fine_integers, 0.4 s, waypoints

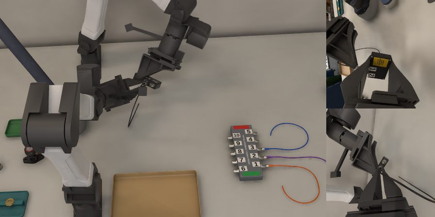R 230 14 128, 62 66 -41, 21 -65 -73, 7. L 230 87 102, -47 -42 -78, 31 74 -59, 49. Camera 226 -893 931, 4 71 -71, 99 -11 -4
23041,1352,12799,-21102,1123,-8776,699,22989,8674,10197,-6407,-25717,7740,4927

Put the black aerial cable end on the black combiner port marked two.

23981,897,12213,-21206,1121,-8824,0,22989,8673,10197,-6396,-25717,7738,3927
